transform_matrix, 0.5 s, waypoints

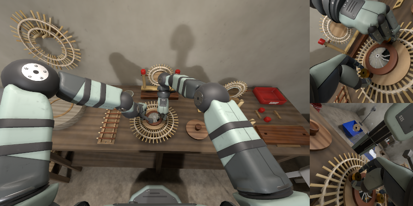R 504 -52 80, 0 -1 -100, -99 11 0, 17, tips 13 18 104, 13 59 105, 6 37 55, -9 35 49. L 510 62 77, -1 0 -100, -97 25 1, 18, tips 12 -18 104, 12 -61 105, 5 -37 57, -8 -34 51. Base. Head 0 50. Camera 133 0 647, 64 0 -77, 0 -100 0
right matrix: -0.114 -0.993 0.003 0.504 -0.993 0.114 -0.007 -0.052 0.007 -0.004 -1.000 0.080; gripper: 0.017; thumb: 0.013 0.018 0.104; index: 0.013 0.059 0.105; middle: 0.006 0.037 0.055; ring: -0.009 0.035 0.049
left matrix: -0.249 -0.969 -0.011 0.510 -0.969 0.249 0.004 0.062 -0.001 0.012 -1.000 0.077; gripper: 0.018; thumb: 0.012 -0.018 0.104; index: 0.012 -0.061 0.105; middle: 0.005 -0.037 0.057; ring: -0.008 -0.034 0.051
base: 0.000 0.000 0.000
head: -0.001 0.879

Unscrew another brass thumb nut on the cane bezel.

right matrix: -0.918 -0.397 0.000 0.505 -0.397 0.918 -0.007 -0.052 0.003 -0.007 -1.000 0.081; gripper: 0.019; index: 0.013 0.061 0.105; middle: 0.006 0.037 0.062; ring: -0.009 0.034 0.054
left matrix: -0.962 -0.272 -0.013 0.511 -0.272 0.962 0.004 0.061 0.011 0.007 -1.000 0.078; gripper: 0.019; thumb: 0.013 -0.018 0.104; index: 0.012 -0.062 0.105; middle: 0.005 -0.036 0.062; ring: -0.008 -0.034 0.055
